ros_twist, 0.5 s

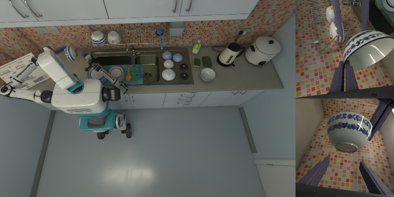R 567 133 281, 73 69 0, 0 0 100, 87. L 563 250 353, 79 -54 -30, -23 19 -95, 5. Base. Camera -401 -489 1350, 39 0 -92, -4 -100 -2

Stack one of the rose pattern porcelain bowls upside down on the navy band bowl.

right_twist: {linear: {x: -0.004, y: 0.026, z: -0.002}, angular: {x: 0.01, y: 0.00, z: 0.01}}
right_gripper: {position: 0.087}
left_twist: {linear: {x: 0.000, y: 0.000, z: 0.000}, angular: {x: 0.00, y: 0.00, z: 0.00}}
left_gripper: {position: 0.000}
cmd_vel: {linear: {x: 0.000, y: 0.000}, angular: {z: 0.000}}
